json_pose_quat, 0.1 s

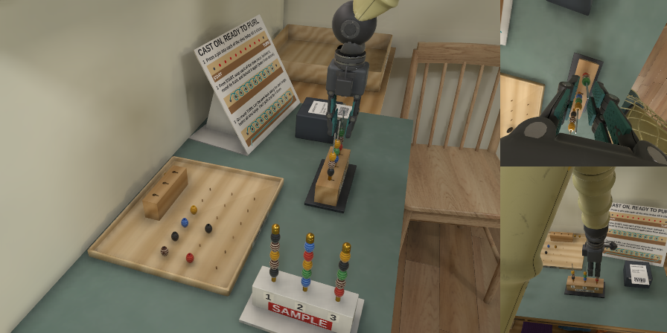R 637 -376 947, 0 0 -100, -100 -9 0, 26. Base. Camera 454 513 1443, 35 -75 -57, -91 -42 0
{"arm": {"position": [0.637, -0.376, 0.947], "rotation": [0.002, 0.739, -0.674, 0.000], "gripper": 0.026}, "base": [0.000, 0.000, 0.000]}

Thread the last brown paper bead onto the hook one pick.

{"arm": {"position": [0.637, -0.374, 0.995], "rotation": [0.001, 0.739, -0.674, 0.001]}}
